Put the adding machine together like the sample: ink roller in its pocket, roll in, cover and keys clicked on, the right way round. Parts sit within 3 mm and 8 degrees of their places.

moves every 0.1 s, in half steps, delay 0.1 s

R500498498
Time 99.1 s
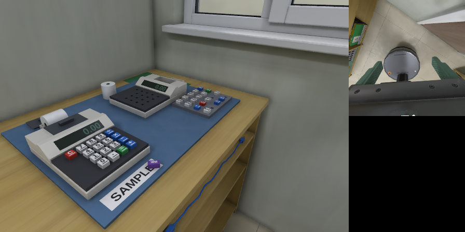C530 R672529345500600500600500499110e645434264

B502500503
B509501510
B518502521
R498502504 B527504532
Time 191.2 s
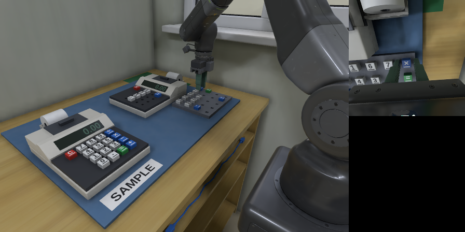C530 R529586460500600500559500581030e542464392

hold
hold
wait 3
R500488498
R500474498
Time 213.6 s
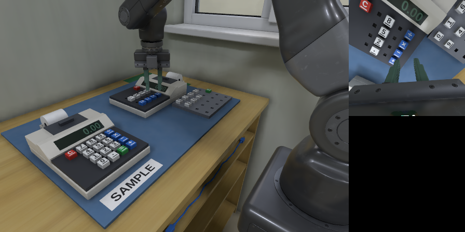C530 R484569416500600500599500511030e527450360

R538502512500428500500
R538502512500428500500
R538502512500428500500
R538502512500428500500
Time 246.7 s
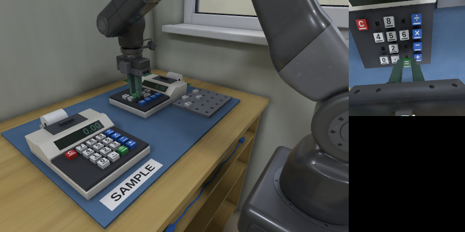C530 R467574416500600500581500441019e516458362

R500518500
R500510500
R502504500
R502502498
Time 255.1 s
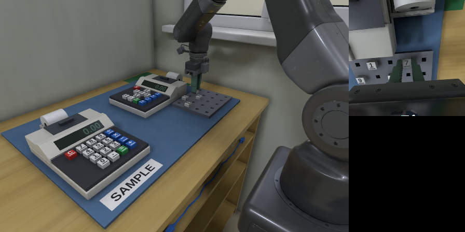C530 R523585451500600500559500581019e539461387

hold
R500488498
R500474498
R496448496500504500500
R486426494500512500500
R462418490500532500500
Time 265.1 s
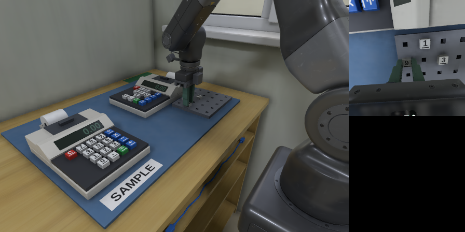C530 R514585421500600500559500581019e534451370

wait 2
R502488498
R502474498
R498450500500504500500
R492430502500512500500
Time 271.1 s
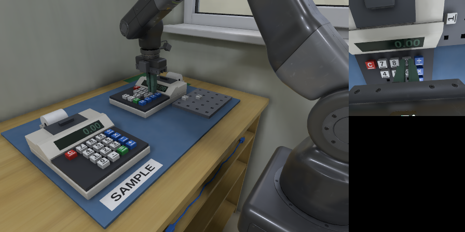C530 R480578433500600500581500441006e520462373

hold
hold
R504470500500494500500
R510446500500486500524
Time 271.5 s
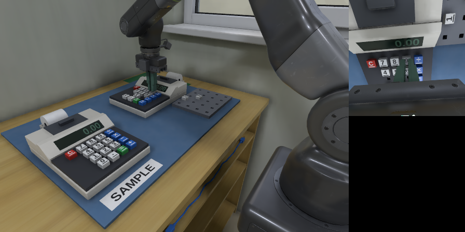C530 R480577433500600500581500441006e520461372

R526446500500466502500
R540466500500446500500
R546488502500436500500
R546502502500434500500
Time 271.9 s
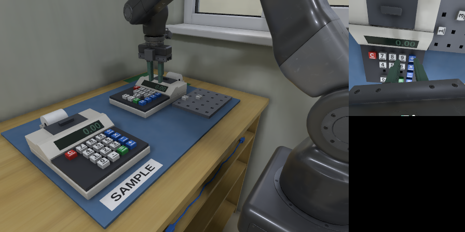C530 R485567433500600500593500462030e526455369

R548508502500434500500
R548508500500434500500
R548508500500434500500
R548508500500434500500
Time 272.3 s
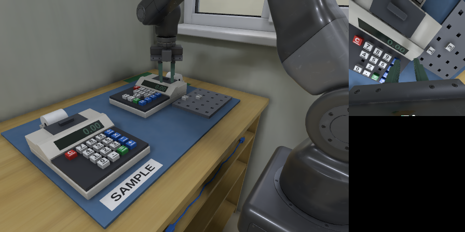C530 R495569434500600500599500511030e531453370

R548508502500434500500
R548510502500432500500
R546520502500434500500
R542532500502440500500
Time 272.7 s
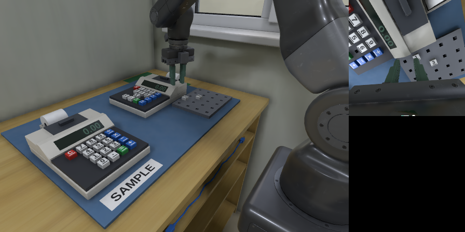C530 R505571435500600499582501557030e535452371

R530544500502458498500
R516546498500478498500
R506530498500492500500
hold
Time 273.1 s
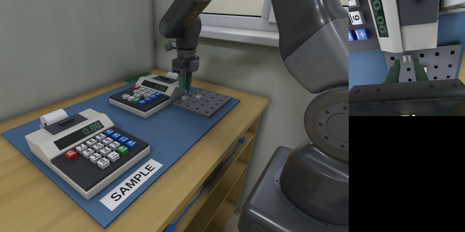C530 R511580435500600500560500580030e535454375

R502498498
hold
hold
hold
R500512498
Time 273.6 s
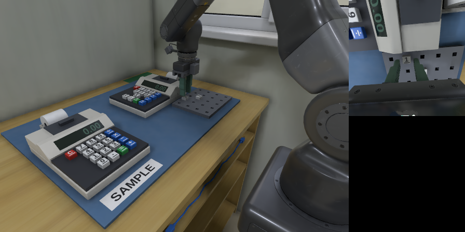C530 R512581435500600500559500581030e535455376

R500522498
R500520498
R500508498
R502502498
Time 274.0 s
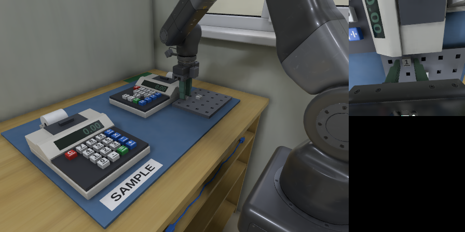C530 R512584435500600500559500581030e533456377

hold
R500500498500500500470
R500498498
hold
hold
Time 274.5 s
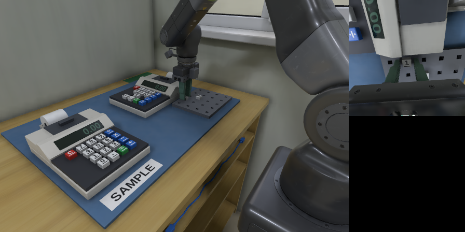C530 R512585435500600500559500581030e533457378

hold
hold
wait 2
R500488498
R500474498
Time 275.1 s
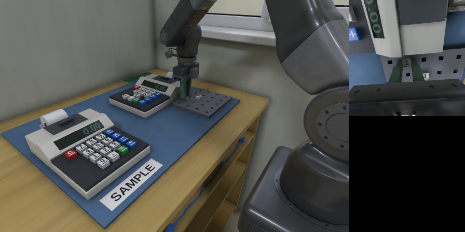C530 R512585435500600500559500581019e533457378

R496448498500504500500
R488426498500512500500
R466416494500530500500
R442424492500550500500
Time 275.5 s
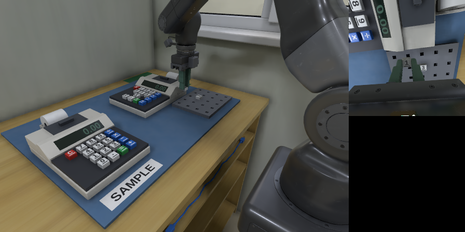C530 R510572435500600500565500576019e536452373

R426450492500562500500
R422478492500568500500
R422490492500570500500
R424492490500568500500
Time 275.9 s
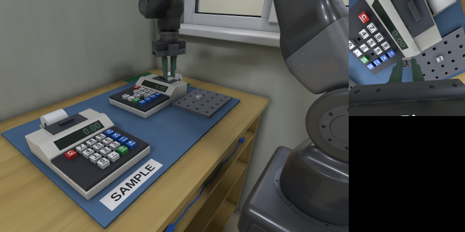C530 R494563434501600500592500539019e533451368

R424492490500568502500
R422494490500570502500
R422494492500570500500
R424500492500568500500
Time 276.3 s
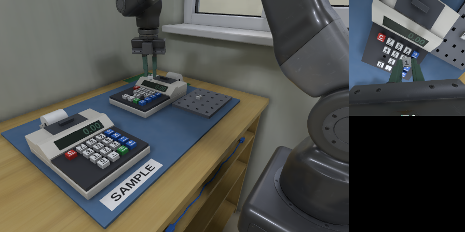C530 R477562432500600500599500488019e524455367

R426518492502566502500
R434538492502560502500
R456552494500542500500
R480554496500520500500
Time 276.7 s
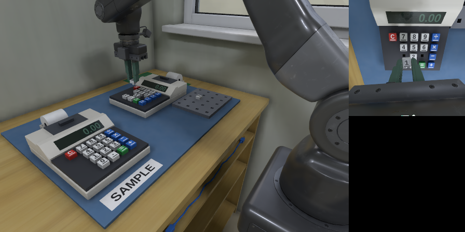C530 R462568430500600500584500445019e515462368

R496534498
R500510500500502502500
hold
hold
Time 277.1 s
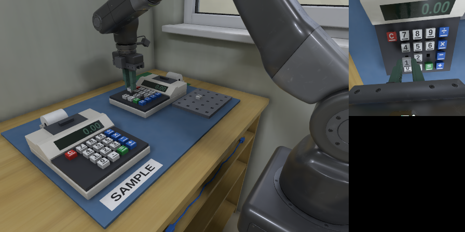C530 R460574430500600500581500441019e511466370

R502510498
R502518498
R502518500
R502512500
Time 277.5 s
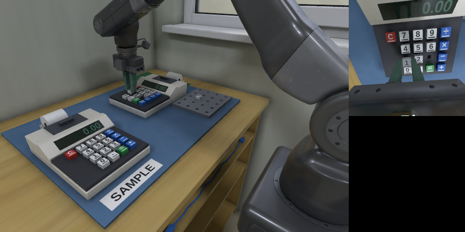C530 R460577430500600500581500441019e511467370

R502506498
hold
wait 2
R500498500500500500510
R500498500500500500503
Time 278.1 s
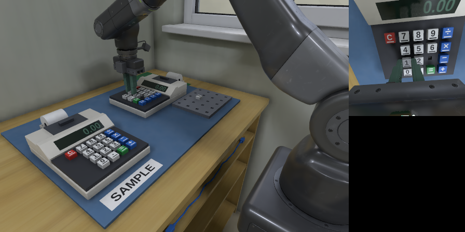C530 R460578430500600500581500441019e510468371

hold
hold
R502500498
hold
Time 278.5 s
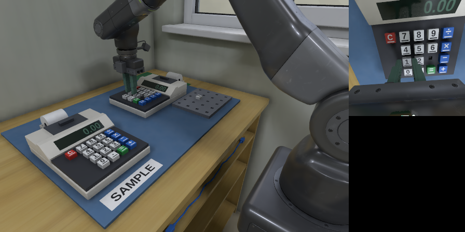C530 R460578430500600500581500441022e510468371

hold
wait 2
R502494500
R502490500500500500486
hold
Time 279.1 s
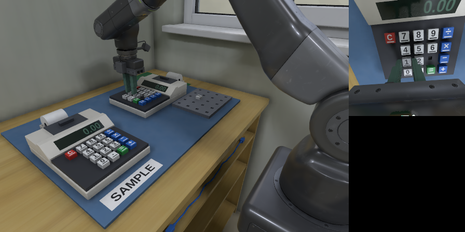C530 R460578430500600500581500441022e510468371

R500496498
hold
R502498498
hold
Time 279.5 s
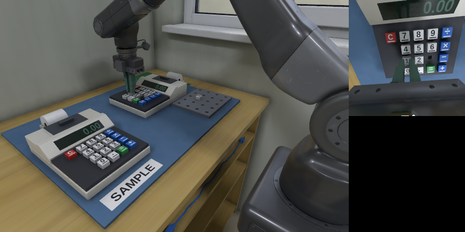C530 R460577430500600500581500441006e510468371

hold
hold
R500510498
R502518498
R502520500
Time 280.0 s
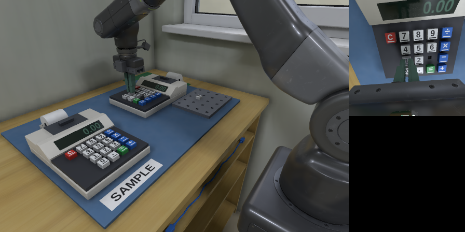C530 R460578430500600500581500441006e510468371

R502522500
R502524500
R502522500
R502506500
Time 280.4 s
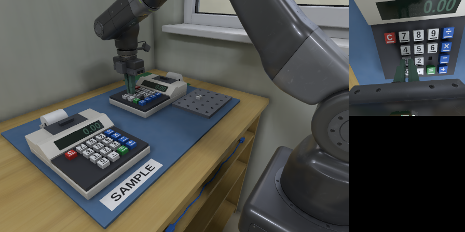C530 R460578430500600500581500441006e510469371

R502490500
R502486500
hold
hold
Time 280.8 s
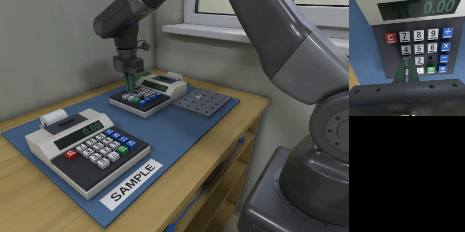C530 R460577430500600499581500441006e510468371

hold
R514470500502490500500
R532444502502478500524
R566446504500456500500
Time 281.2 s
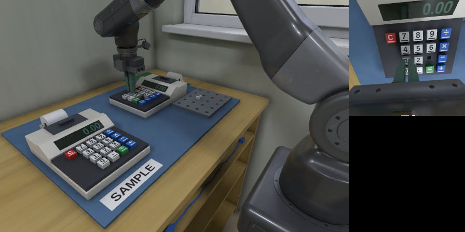C530 R461575430500600500582500443006e511466370

R594470507498436500500
R608492511500426500500
R610504511500424500500
R610510509500424500500
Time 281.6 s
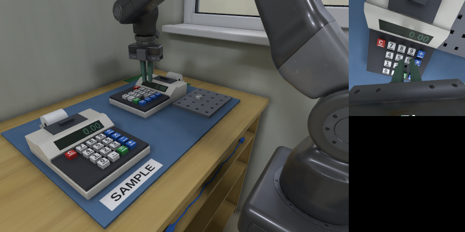C530 R479567432500600500598500482022e523457369

R610510509500424500500
R612510509500424498500
R610510509500424498500
R608520509500426500500
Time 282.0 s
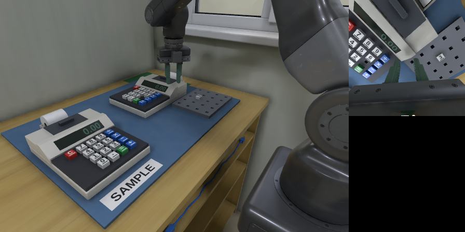C530 R503570435500600500593500538030e534452371

R602530507500430500500
R574544506500448498500
R544548504500468498500
R518532500500484500500
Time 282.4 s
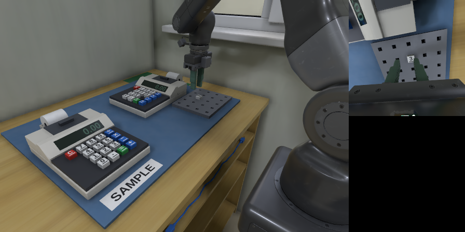C530 R523576437500600500564501577030e542451375

R506510498502496500500
hold
hold
hold
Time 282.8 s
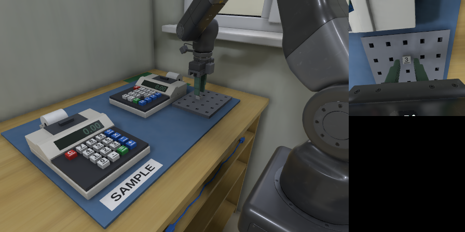C530 R526581437500600500559500581030e542453378

hold
R500512498
R502522498
R502520498
R500508498
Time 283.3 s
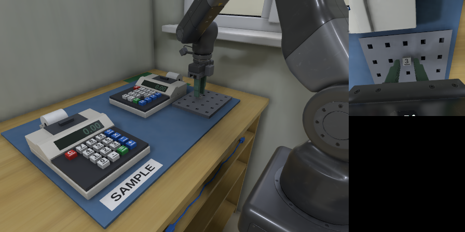C530 R526584437500600500559500581030e541454379

hold
R500500498
R500500498500500500470
hold
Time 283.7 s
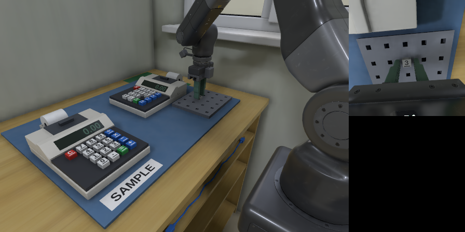C530 R526585437500600500559500581030e540455380

hold
hold
R502498498
hold
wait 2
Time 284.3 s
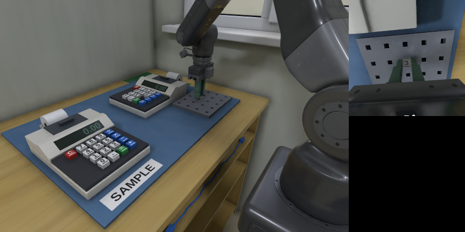C530 R526585437500600500559500581019e540455380

R500488498
R498474498
R494450496500504500500
R484430494500514500500
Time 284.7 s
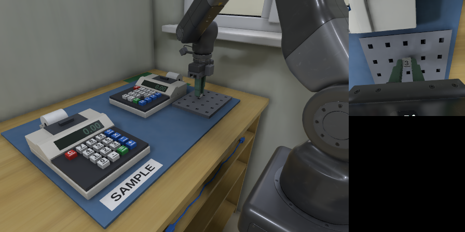C530 R525581437500600500559500580019e541454378

R460426486500534500500
R436438480500552500500
R422460476500562500500
R422480476500566500500
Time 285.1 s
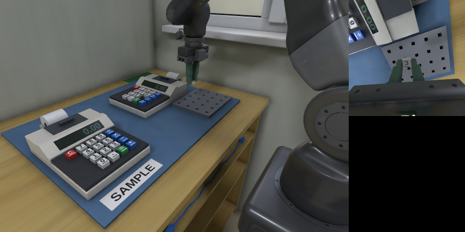C530 R515567434500600500580500560019e541448370

R420490476500568500500
R422494476500568502500
R422494476500568502500
R422494476500568500500
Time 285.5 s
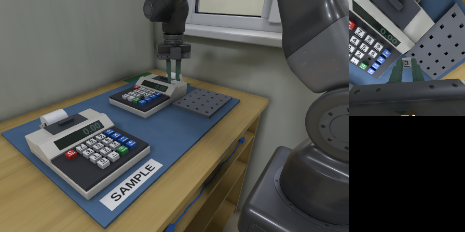C530 R498565430500600500599500514019e534449366

R420494474500566500500
R420496476500566502500
R424510476500566502500
R430526478500560500500
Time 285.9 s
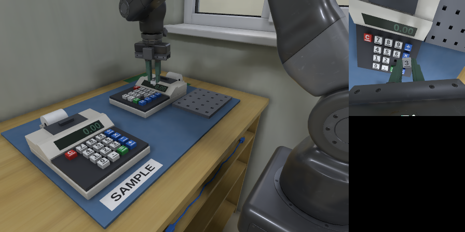C530 R480565425500600500594500465019e526452364

R452542484500542500500
R476546492500522502500
R492530498500508502500
hold
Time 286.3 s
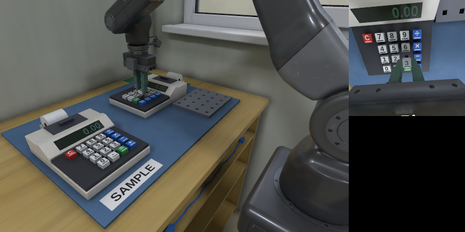C530 R471574422500600499581499441019e518458365

hold
hold
R502508498
R502518500
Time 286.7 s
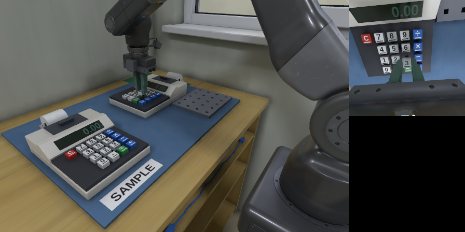C530 R471574422500600500581500441019e518458365

R502518500
R502512498
R502506498
hold
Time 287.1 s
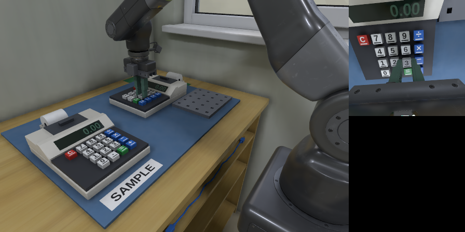C530 R471578422500600499581500441019e516460366

hold
hold
R502498498502500500510
R502498498502500500503
hold
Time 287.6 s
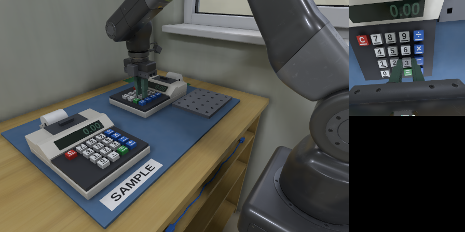C530 R471578422500600500581500441019e516460366

hold
hold
hold
hold
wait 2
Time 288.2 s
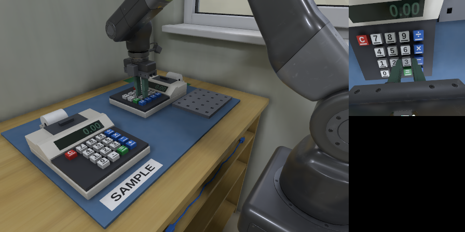C530 R471578422500600500581500441022e516460366

hold
R500494500
R500492500500500500486
R502492498
hold
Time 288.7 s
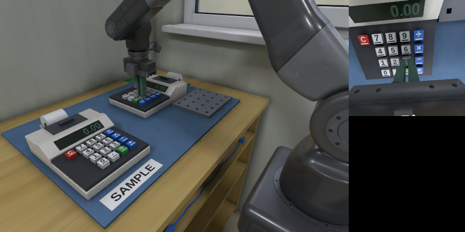C530 R471577422500600500581500441006e516460366

hold
hold
R500510500
R500520500
R502522498
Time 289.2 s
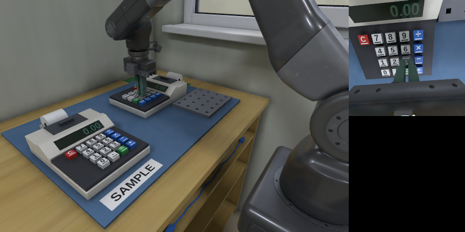C530 R471577422500600500581500441006e516460366

R502522498
hold
R502520498
R502504498
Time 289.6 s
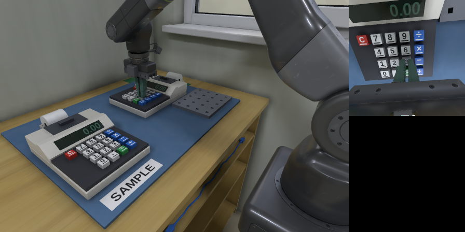C530 R471578422500600501581501441006e516460366

R502488498
R502486498
R502488498
hold
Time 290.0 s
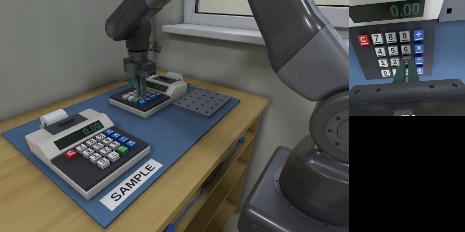C530 R471577422500600500581500441006e516460366

hold
R502476498
R504450492500500500540
R510426472500500500540
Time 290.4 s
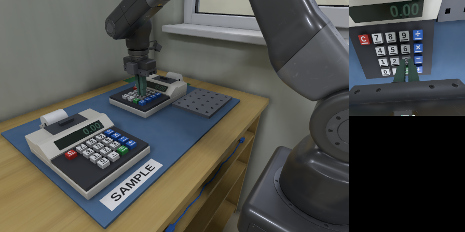C530 R471575422500600500581500441006e517459365

R516412448500500500540
R524410424500500500540
R529420410500500500525
R527432410
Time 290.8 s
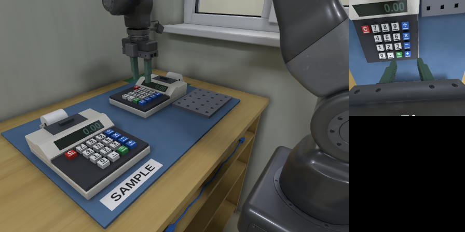C530 R475558412500600500581500441046e527448354

R526442420
R520460442
R512476464
R506490484
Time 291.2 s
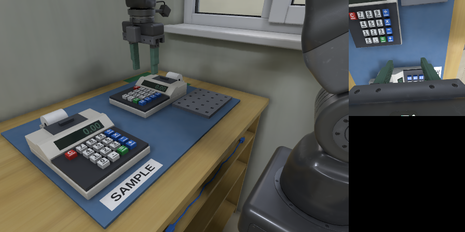C530 R480545395500600501581501441060e539439342

hold
hold
hold
hold
